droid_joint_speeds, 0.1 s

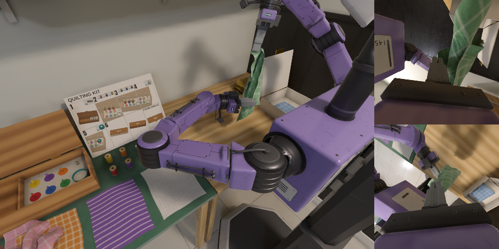R joints 119 27 111 85 3 -144 -92, 405 -56 458, -7 25 -97, 68 -69 -23, 2. L joints 86 48 85 116 5 -53 -78, 352 -45 244, -41 -91 -11, 91 -41 0, 2. Torso joints 691. Base. Camera -65 541 717, 64 -38 -67, -53 -85 -2

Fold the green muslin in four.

[0.09, 0.17, -0.16, 0.21, -0.17, 0.28, 0.42, 0.97, 0.31, 0.24, -0.15, 0.09, -0.17, -0.11, 0.31, 0.97, 0.000, 0.000, 0.000, 0.00]
